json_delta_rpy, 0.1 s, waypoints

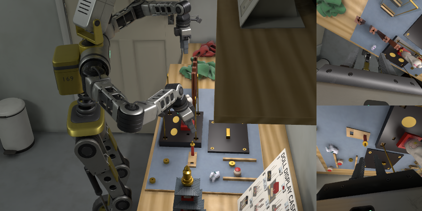R 422 -249 161, 33 9 -94, -25 97 0, 26. L 471 222 304, 0 0 -100, 10 -100 0, 57. Base. Camera 197 -1653 1186, 6 84 -54, 99 -10 -6

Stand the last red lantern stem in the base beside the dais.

{"right": {"position": {"x": 0.5, "y": -7.7, "z": -33.0}, "rotation": {"roll": 0.0, "pitch": 0.0, "yaw": 6.0}}, "left": {"position": {"x": -0.1, "y": 0.0, "z": 0.1}}, "base": {"forward": -0.2, "left": -0.1, "turn_left": 0.0}}
